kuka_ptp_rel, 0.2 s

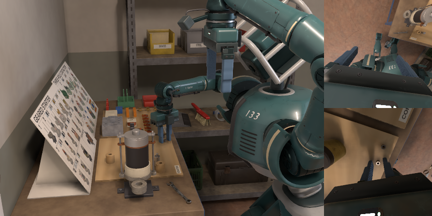R joints 107 97 -106 127 -91 92 -88, 302 -408 22, -1 0 -100, -88 -47 0, 28. L joints 170 37 -117 93 -27 114 -125, 263 187 417, 0 0 -100, 0 -100 0, 110. Torso joints 256. Base. Camera 502 987 625, -13 -94 -32, -99 14 -1

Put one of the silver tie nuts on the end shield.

R: GRIP(7.2)
